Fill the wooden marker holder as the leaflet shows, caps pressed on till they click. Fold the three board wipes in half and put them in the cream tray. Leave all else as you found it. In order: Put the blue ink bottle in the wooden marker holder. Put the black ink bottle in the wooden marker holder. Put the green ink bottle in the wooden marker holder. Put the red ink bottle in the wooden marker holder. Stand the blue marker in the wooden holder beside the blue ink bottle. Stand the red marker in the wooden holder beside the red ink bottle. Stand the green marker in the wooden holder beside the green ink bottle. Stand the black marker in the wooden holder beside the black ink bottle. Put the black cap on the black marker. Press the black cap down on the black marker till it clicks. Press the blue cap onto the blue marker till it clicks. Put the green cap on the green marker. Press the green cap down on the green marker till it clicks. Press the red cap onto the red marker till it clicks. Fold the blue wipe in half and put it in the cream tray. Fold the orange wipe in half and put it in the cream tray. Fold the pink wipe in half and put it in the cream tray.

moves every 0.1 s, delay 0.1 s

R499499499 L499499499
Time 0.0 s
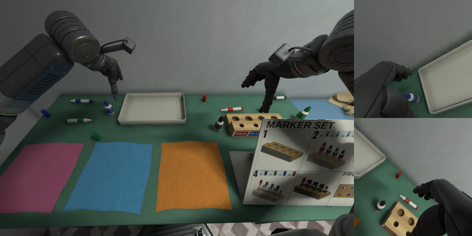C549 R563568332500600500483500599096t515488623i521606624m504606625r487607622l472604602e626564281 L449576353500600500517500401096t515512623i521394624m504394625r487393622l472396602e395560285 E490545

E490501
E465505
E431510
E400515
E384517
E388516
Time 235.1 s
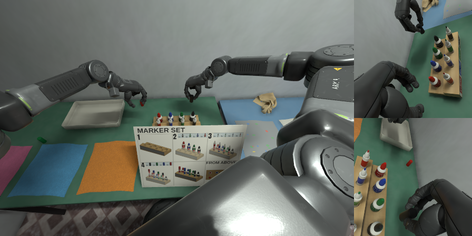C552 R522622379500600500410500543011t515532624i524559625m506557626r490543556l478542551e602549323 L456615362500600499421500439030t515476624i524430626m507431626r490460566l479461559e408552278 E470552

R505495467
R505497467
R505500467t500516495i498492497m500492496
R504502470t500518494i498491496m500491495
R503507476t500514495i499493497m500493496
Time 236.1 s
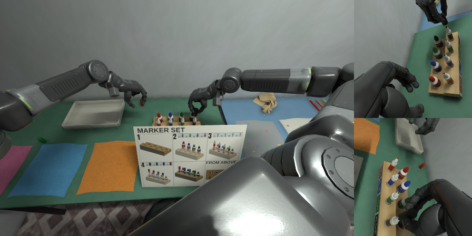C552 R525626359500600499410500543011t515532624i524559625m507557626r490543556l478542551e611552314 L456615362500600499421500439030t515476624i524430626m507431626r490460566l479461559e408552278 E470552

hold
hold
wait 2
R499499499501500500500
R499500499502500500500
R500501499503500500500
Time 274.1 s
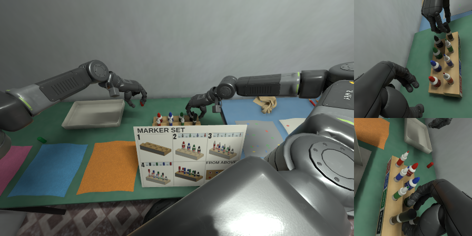C552 R525634359501600500406501535032t515523625i524571626m506570625r490540561l479539556e608554317 L456615362500600499421500439030t515476624i524430626m507431626r490460566l479461559e408552278 E470552

Rr500501504l500500502
Rr500500502
Ri500499500r500500502l501500502
Rr500499501l501500502
Rr500499501
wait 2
R499496499 L497499498501499500500
R499492499 L493500497501498500500
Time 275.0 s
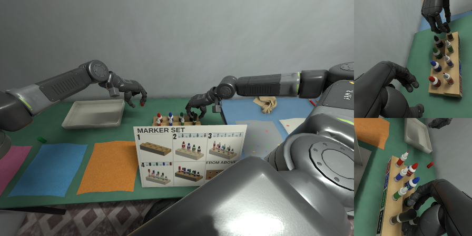C552 R525634359501600500406501535032t515523625i524570626m506570625r490540566l479539559e608554317 L456615362500600499421500439030t515476624i524430626m507431626r490460566l479461559e408552278 E470552

R499483498 L485500495500496500500
R500476498 L477501494500495500500
R498470498 L470501492500493500500
R494468498 L465503491500491500500
R487472498 L464503491500491500500
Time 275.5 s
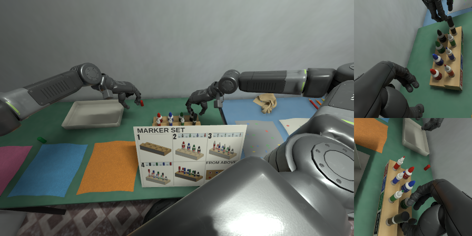C552 R524625359501600500406501535032t515523625i524570626m506570625r490540566l479539559e610553314 L446616360500600500427500432030t515476624i524430626m507431626r490460566l479461559e400551273 E470552

R480478498 L462503492501491500500e481497485
R471485499 L462503491500491500500e483496485
R466491499500499500500 L463502491500490500500e484496485
R462494499 L463503491500491500500e485498485
R461495498e471489525 L463502491501491500500
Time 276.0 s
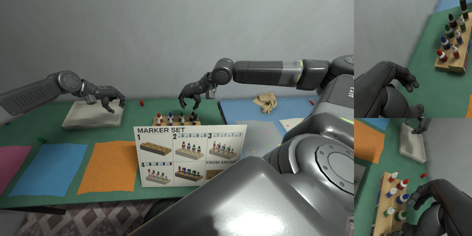C552 R512616359501600500406501535032t515523625i524570626m506570625r490540566l479539559e603551323 L429617356500600500438500421030t515476624i524430626m507431626r490460566l479461559e391550265 E470552

R461494497e469484525 L463502491500491500500
R462494497500499501500 L463502490500490500500
R462495498 L463503489500490500500
R462495498 L465503487500490500500
R462494498501499500500 L466502485500491500500
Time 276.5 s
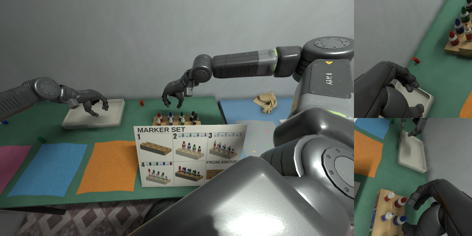C552 R494614359501600499406501534032t515523625i524570626m506570625r490540566l479539559e588546334 L411619352500600500452500412030t515476624i524430626m507431626r490460566l479461559e385549257 E470552

R462494498 L467502483500491500500
R461495497 L467502480501490500500e486495478
R462495497 L468502479500490500500e488493480
R462494498500499501500 L468502478500490500500
R462495498 L469503478500490500500
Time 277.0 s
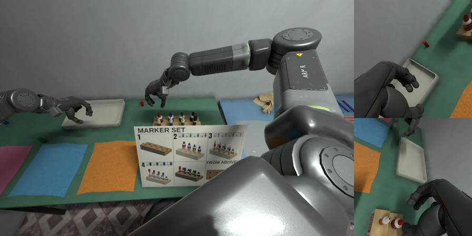C552 R475613358501600500406501533032t515523625i524570626m506570625r490540566l479539559e572545341 L395621344500600501467501406030t515476624i524430626m507431626r490460566l479461559e378548247 E470552

R464495495e466495508 L470502478500490500500
R466496491 L470502478500490500500
R470498484 L470502478500490500500
R474500478 L469501478500490500500e493495480
R477502472 L469502478500490500500
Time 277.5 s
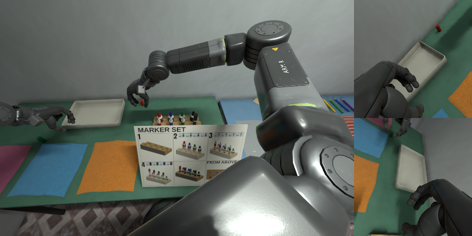C552 R459611354501600500405501532032t515523625i524570626m506570625r490540566l479539559e557543344 L380622334500600501484501401030t515476624i524430626m507431626r490460566l479461559e374546236 E470552

R478502470 L470502478500490500500
R479503469 L470503478499491501500
R479503468 L470502478499491501500
R479503468e474502500 L472502480500491500500
R479503468e472502499 L475501482500491500500
